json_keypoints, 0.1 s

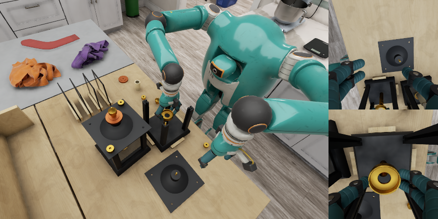R 483 2 135, 1 0 -100, -100 1 -1, 48, tips 0 -32 145, 12 33 147, -12 33 146. L 537 280 267, 0 0 -100, 98 -20 0, 64, tips 0 42 146, 12 -40 147, -12 -40 147. Base. Camera 805 316 770, -41 -43 -80, -78 62 7
{"right": {"points": [482.6, 1.4, 255.0, 517.5, 1.6, 135.2, 449.3, 2.1, 134.7], "thumb": [0.0, -32.0, 145.5], "index": [11.5, 33.2, 146.5], "middle": [-11.5, 33.4, 146.5]}, "left": {"points": [536.4, 280.1, 387.0, 578.0, 271.7, 267.1, 495.4, 289.0, 266.9], "thumb": [0.0, 41.7, 145.7], "index": [11.5, -39.8, 146.8], "middle": [-11.5, -39.8, 146.8]}, "base": [0.0, 0.0, 0.000]}

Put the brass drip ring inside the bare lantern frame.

{"right": {"points": [484.8, 1.5, 249.0, 511.5, 1.2, 128.9, 457.9, 1.6, 129.0], "thumb": [0.0, -20.1, 142.8], "index": [11.5, 23.0, 144.5], "middle": [-11.5, 25.5, 145.4]}, "left": {"points": [536.4, 279.9, 386.7, 578.0, 271.5, 266.8, 495.3, 288.9, 266.7], "thumb": [0.0, 41.4, 145.7], "index": [11.5, -40.0, 146.9], "middle": [-11.5, -40.0, 146.9]}}
